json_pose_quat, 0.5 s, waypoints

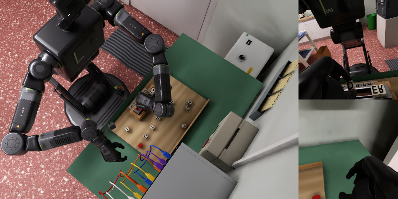R 517 -263 940, 31 43 -85, 81 -59 0, 19, tips 15 23 124, 15 71 125, 6 43 74, -10 40 66, -22 39 60. L 425 27 925, -20 33 -92, 95 28 -11, 9, tips 15 -29 124, 16 -61 125, 7 -45 63, -10 -42 56, -22 -41 51. Base. Camera 724 -405 2246, -19 31 -93, 80 60 3
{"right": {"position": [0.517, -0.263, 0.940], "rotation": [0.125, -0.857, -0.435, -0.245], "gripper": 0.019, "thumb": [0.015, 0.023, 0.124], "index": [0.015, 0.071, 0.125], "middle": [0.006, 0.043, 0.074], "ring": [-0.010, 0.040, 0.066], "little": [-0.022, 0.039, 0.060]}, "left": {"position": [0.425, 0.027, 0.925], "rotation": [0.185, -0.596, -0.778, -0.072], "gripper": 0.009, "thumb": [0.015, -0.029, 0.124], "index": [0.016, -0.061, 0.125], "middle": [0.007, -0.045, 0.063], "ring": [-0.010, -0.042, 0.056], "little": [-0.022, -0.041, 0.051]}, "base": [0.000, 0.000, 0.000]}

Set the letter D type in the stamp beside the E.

{"right": {"position": [0.518, -0.263, 0.940], "thumb": [0.016, 0.022, 0.124], "little": [-0.021, 0.039, 0.060]}, "left": {"position": [0.432, 0.059, 0.920], "rotation": [0.181, -0.697, -0.688, -0.091], "gripper": 0.000, "thumb": [0.016, -0.041, 0.121], "index": [0.018, -0.050, 0.122], "ring": [-0.011, -0.042, 0.056], "little": [-0.021, -0.041, 0.051]}}
